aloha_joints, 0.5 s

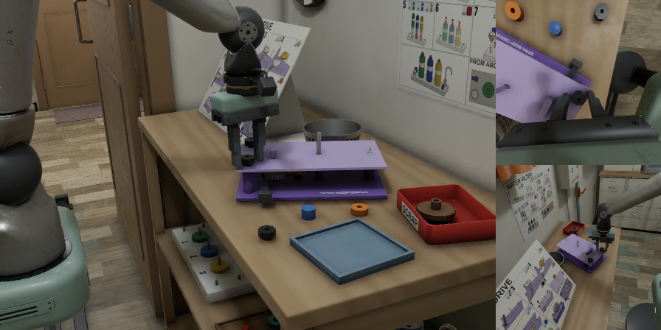R joints 43 10 36 116 -7 56 -102, 444 -68 880, 0 0 -100, -99 -17 0, 36. Torso joints 355. Base. Camera 128 -935 1214, 32 88 -35, 93 -36 -5
[0.742, 0.176, 0.632, 2.028, -0.124, 0.977, -1.786, 0.33, 0.355, 0.000, 0.000, 0.000]

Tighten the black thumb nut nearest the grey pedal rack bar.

[0.727, 0.173, 0.616, 2.028, -0.120, 0.978, -1.684, 0.00, 0.355, 0.000, 0.000, 0.000]
